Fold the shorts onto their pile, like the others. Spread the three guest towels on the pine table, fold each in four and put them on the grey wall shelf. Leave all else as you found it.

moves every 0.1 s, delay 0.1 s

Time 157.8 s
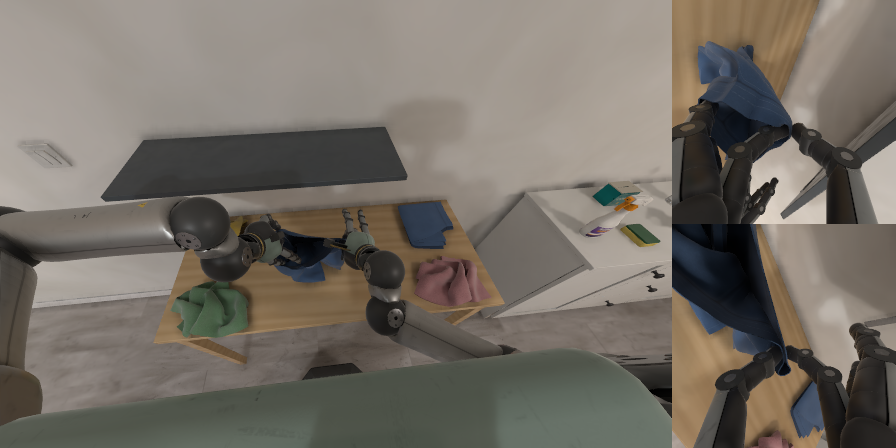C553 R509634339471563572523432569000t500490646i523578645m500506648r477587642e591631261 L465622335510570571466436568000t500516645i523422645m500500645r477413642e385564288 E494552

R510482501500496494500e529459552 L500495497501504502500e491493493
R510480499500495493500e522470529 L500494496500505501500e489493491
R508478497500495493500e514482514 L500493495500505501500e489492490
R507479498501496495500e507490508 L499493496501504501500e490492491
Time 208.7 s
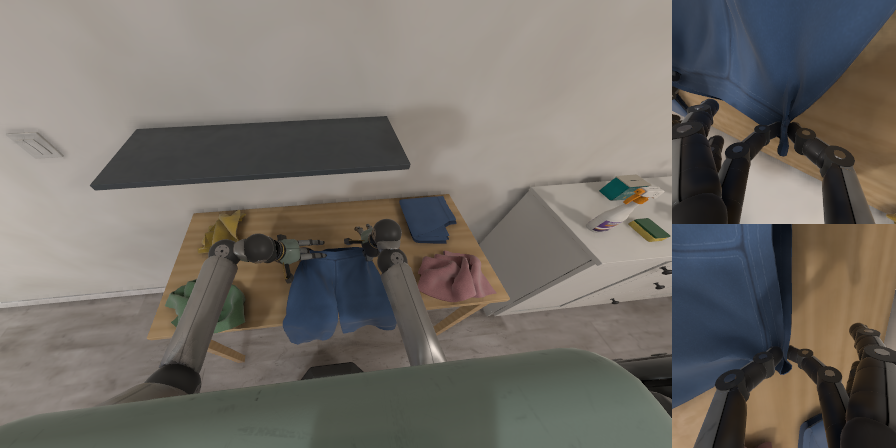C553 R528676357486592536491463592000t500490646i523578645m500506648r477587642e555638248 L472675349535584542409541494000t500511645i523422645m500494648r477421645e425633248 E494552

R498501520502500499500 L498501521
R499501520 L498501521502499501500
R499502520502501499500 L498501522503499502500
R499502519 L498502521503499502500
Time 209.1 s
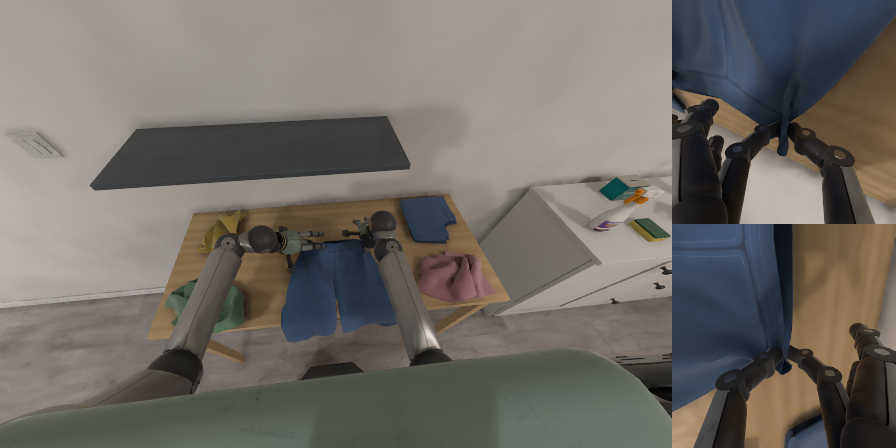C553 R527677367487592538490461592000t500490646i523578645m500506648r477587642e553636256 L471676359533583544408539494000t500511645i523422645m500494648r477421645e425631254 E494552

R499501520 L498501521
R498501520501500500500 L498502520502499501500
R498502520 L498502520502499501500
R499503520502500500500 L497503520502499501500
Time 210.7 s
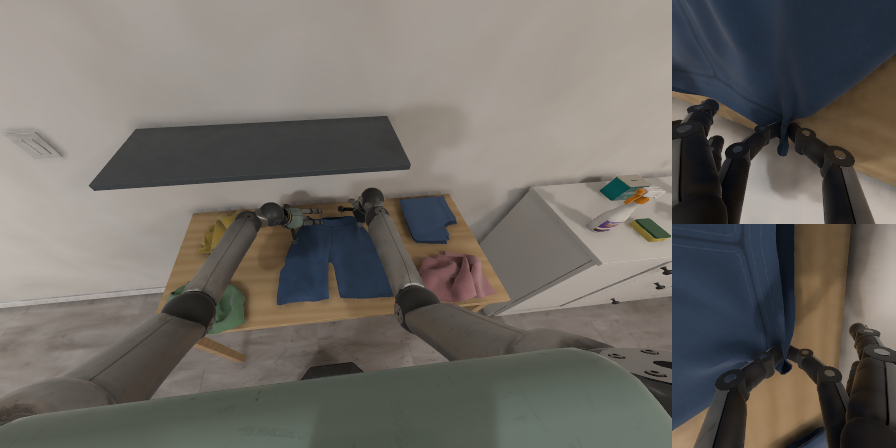C553 R523683398487590542491457590000t500490646i523578645m500506648r477587642e548624285 L468683391528581551407536495000t500511645i523422645m500494648r477421645e428619278 E494552

R501499499
hold
L500499499
Rm500459470r500503498
Rt500518489i500506497m500471480r500504497
R502499499t500499497i500516491m500496494r500507495
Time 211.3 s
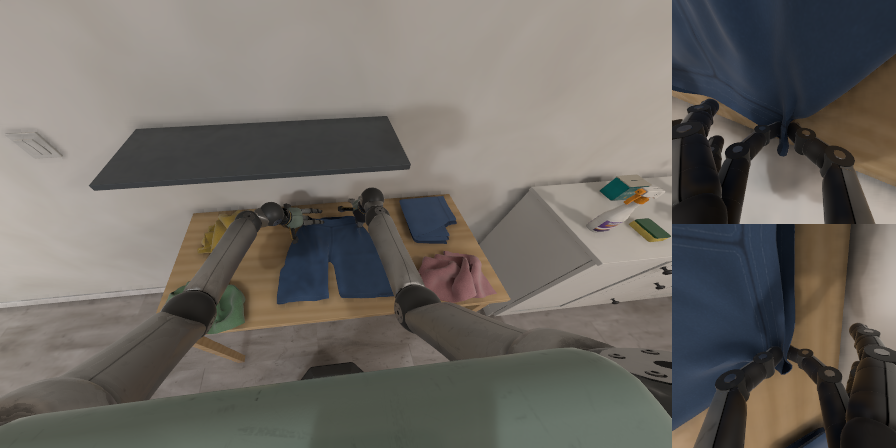C553 R523683399487590542491457590000t500490646i523578645m500506648r477587642e548624285 L468683391528581551407536495000t500511645i523422645m500494648r477421645e429619278 E494552

R502499500t500486499i500518489m500516498r500512491
R502499501t500483500m500519499r500512491
R503499502t500482500i500511492m500521500
R502499502t500490500i500508494m500510500
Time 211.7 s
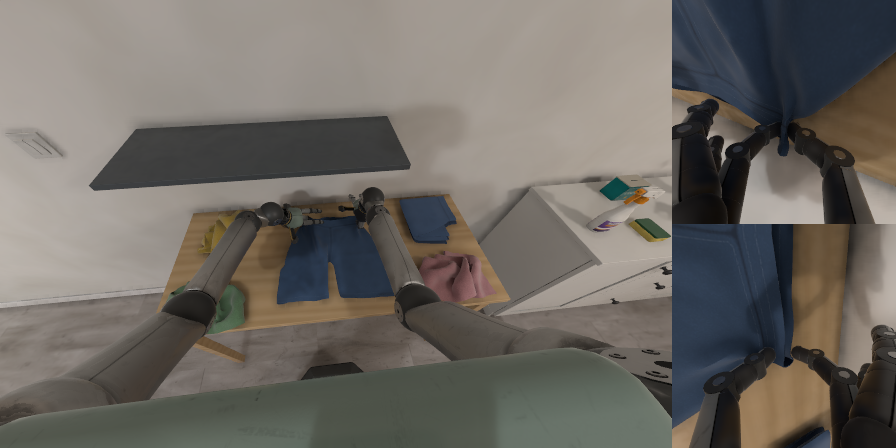C553 R523683399487590542491457590023t500479645i523595635m500520646r477595635e548624286 L467683391528581551407536495000t500511645i523422645m500494648r477421645e429619278 E494552

R502499501t500496500m500503500r500504497
R501499501i500502498m500499500r500504497
R501499500m500498501r500504496
R501499500t500501500r500503497
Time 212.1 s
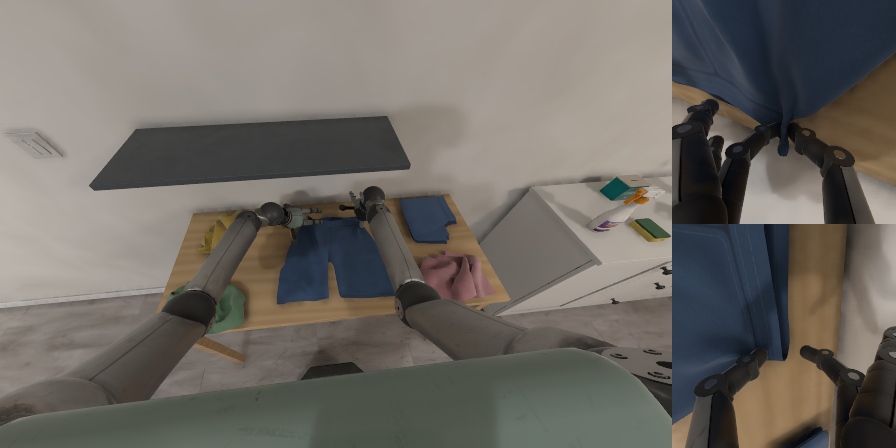C553 R524683401487590542491457590035t500472645i523602630m500526646r477600632e548623287 L467683391528581551407535495000t500511645i523422645m500494648r477421645e429619278 E494552

Rr500504497
hold
hold
R504494501501500500500r500501499
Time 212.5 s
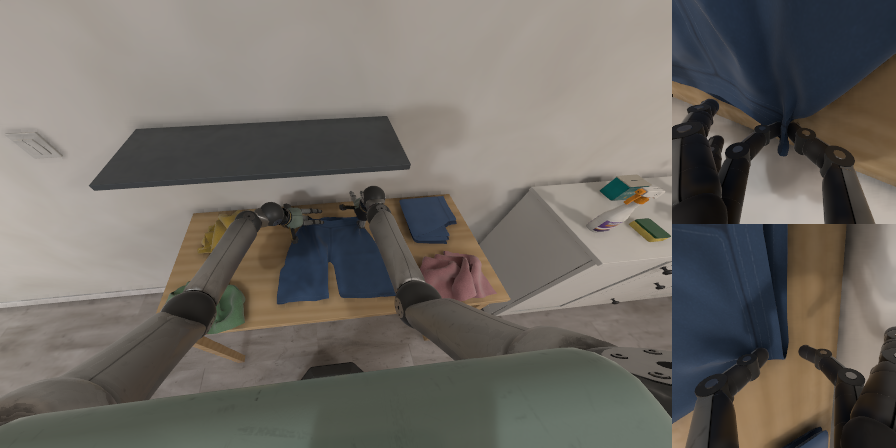C553 R524683401487590542491457590033t500473645i523602629m500524647r477602630e548623287 L467683391528581551407535495000t500511645i523422645m500494648r477421645e429619278 E494552

R507489503502500501500t500501501
R510485505502500501500
R510483504502500500500t500501500
R506482497502496499500
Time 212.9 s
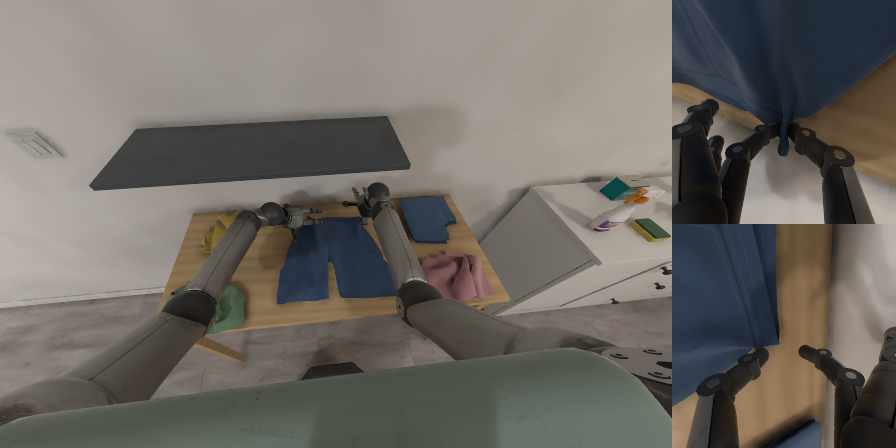C553 R527679403487589544491455589033t500474645i523602629m500524647r477602629e549623287 L467683391528581551407535495000t500511645i523422645m500494648r477421645e429619278 E494552

R501485488502492498500
R498487478502490496500
R496488470501490496500
R495489464501490496500
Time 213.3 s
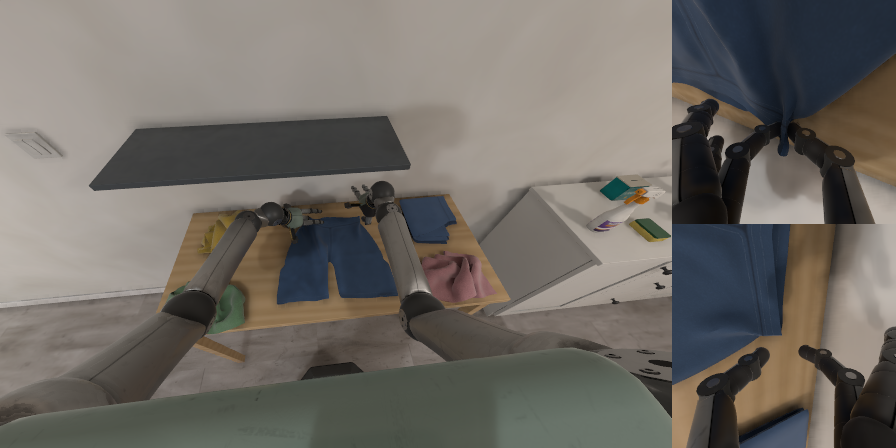C553 R528672396485588545479453586032t500474645i523602629m500524647r477602629e550626282 L467683391528581551407536495000t500511645i523422645m500494648r477421645e429619278 E494552

R493491461501489496500
R493494462501489496500
R492496464501490497500
R490498468500489496500
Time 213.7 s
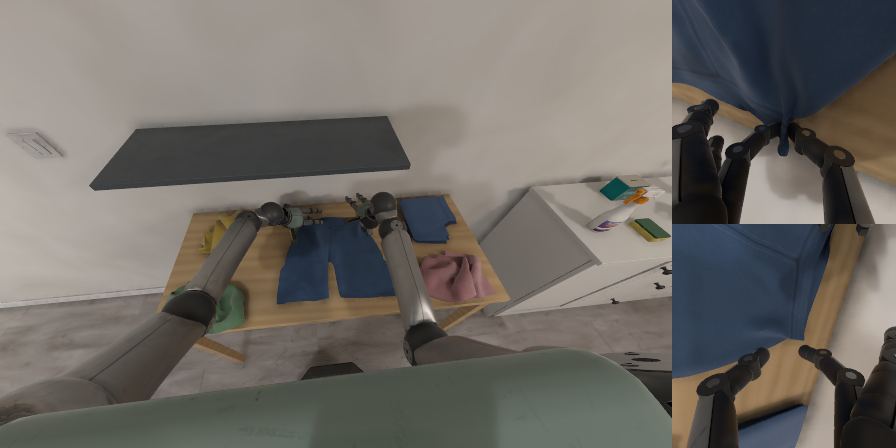C553 R525669380483588544463453580032t500474645i523602629m500524647r477602629e552633268 L467683391528581551407536495000t500511645i523422645m500494648r477421645e429619278 E494552

R488500471500488495500
R487500473500488494500
R485499474500488494500
R483499473500488494500
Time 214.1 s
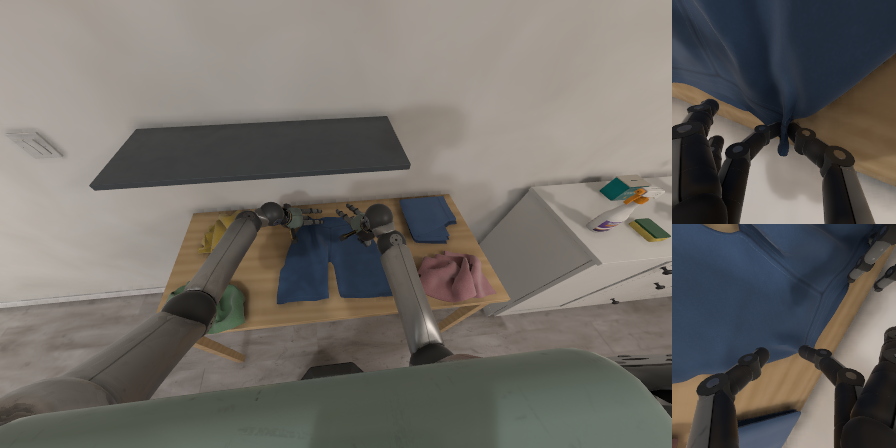C553 R520669369483589542448455573032t500474645i523602629m500524647r477602629e554636259 L467683392528581551407536495000t500511645i523422645m500494648r477421645e429619279 E494552

R481500473500488495500
R479500474500488495500
R478500474500488494500
R477499475500488494500
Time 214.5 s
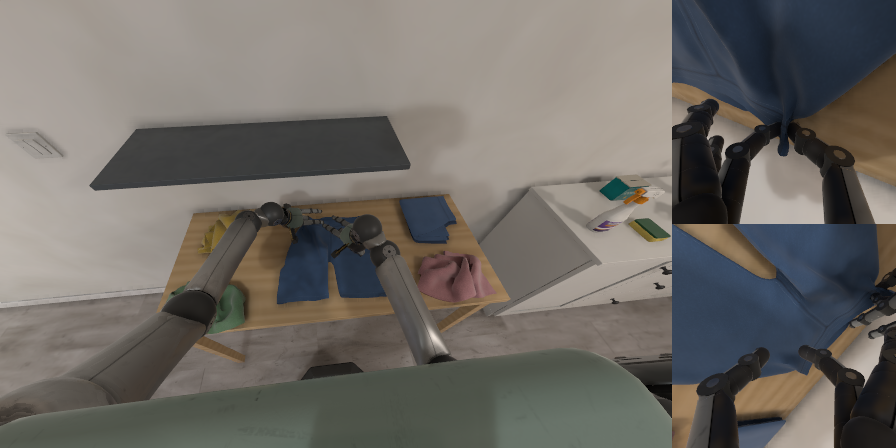C553 R511669356483590539430461560032t500474645i523602629m500524647r477602629e558637254 L467683392528581551407536495000t500511645i523422645m500494648r477421645e429619279 E494552

R477499476500488495500
R476499476500488495500
R475499476500488494500
R475499477500488494500
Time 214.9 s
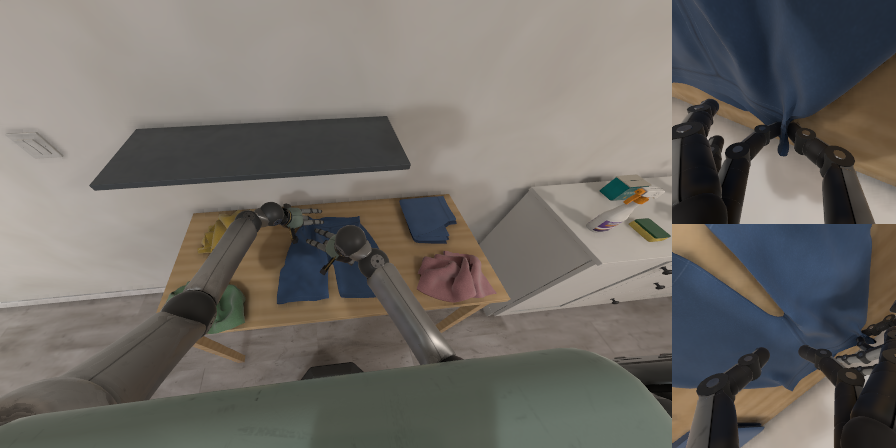C553 R501669345485592537417468545032t500474645i523602629m500524647r477602629e563637253 L467683392528581551407535495000t500511645i523422645m500494648r477421645e429619279 E494552

R475500478500488495500
R476500479500488495500
R476500480500488495500
R476501481499489495500
